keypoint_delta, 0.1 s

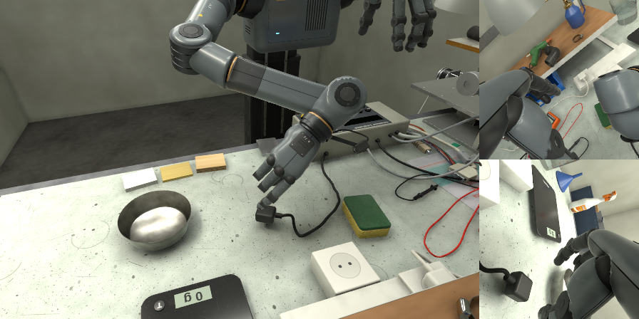R 44 389 439, -53 83 16, -47 -13 -87, 40, tips 17 8 124, 27 85 125, 6 44 75, -13 40 67. L 263 139 581, 0 100 0, -28 0 96, 96, tips 17 13 122, 29 -106 123, 6 -107 125, -18 -107 121. Camera 488, -2 58 81, 100 3 0

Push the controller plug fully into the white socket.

R500503500498500495503501504t500505500i500495500m500499500r500501500 L500500500
